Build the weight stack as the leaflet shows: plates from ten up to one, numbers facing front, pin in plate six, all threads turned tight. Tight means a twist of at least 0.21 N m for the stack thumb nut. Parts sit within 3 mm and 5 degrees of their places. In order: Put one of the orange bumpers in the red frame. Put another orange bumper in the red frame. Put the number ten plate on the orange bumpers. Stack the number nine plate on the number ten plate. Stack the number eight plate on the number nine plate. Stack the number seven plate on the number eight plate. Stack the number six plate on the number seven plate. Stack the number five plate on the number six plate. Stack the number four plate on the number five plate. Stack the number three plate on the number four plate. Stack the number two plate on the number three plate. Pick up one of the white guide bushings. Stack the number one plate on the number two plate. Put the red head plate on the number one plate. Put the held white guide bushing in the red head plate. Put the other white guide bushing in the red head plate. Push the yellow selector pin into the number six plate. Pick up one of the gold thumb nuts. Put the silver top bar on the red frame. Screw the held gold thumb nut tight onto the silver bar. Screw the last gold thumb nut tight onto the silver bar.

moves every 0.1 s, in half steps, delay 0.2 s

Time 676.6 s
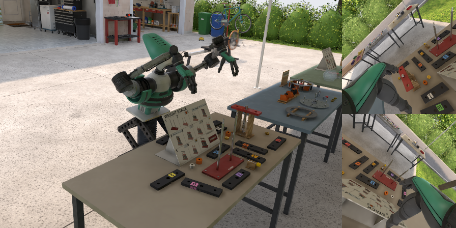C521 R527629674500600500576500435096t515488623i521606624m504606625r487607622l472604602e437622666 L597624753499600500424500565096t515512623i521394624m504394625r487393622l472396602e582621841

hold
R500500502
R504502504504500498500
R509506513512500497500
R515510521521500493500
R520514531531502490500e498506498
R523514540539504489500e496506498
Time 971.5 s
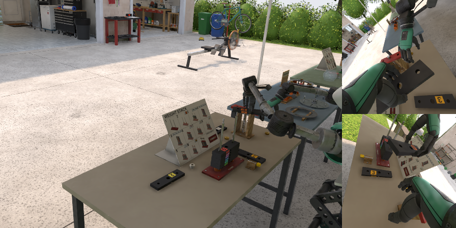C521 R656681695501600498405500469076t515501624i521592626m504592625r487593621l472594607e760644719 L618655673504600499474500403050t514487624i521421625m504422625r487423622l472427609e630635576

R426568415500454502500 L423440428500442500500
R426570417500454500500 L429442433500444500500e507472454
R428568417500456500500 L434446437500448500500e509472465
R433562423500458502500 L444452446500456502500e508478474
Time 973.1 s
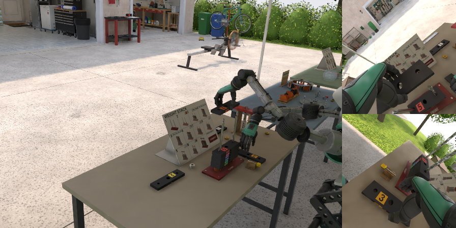C521 R626709661502600498441500419076t515501624i521592626m504592625r487593621l472594607e720661695 L576640636503600502571500430050t515487625i521421625m504422625r487423622l472427609e632629554

hold
hold
hold
hold
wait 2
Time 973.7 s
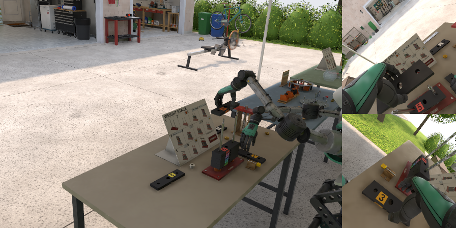C521 R626709662502600498441500419076t515501624i521592626m504592625r487593621l472594607e720661695 L577640636503600502571500430050t515487625i521421625m504422625r487423622l472427609e632629553

hold
hold
R504496500 L506490500
R506494500
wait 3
L515494487498500502500
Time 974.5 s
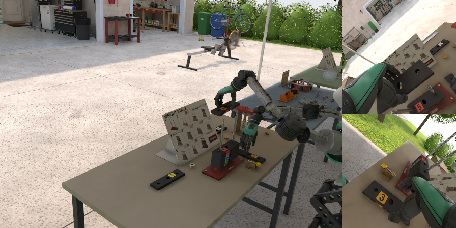C521 R626709662502600498441500419076t515501624i521592626m504592625r487593621l472594607e720660696 L577640636503600502571500430050t515487625i521421625m504422625r487423622l472427609e632629553

L528500476496500502500
R502498498 L536508468494500504500
L536512470e509508459
L525520480496500502500e508506467
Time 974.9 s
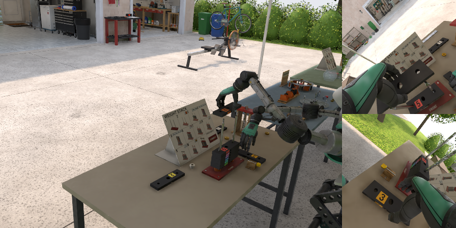C521 R626709662502600498441500419076t515501624i521592626m504592625r487593621l472594607e720660696 L580642633502600501571499430050t515487625i521421625m504422625r487423622l472427609e633630550

L513524491
L504526498
L502524500
L502518498
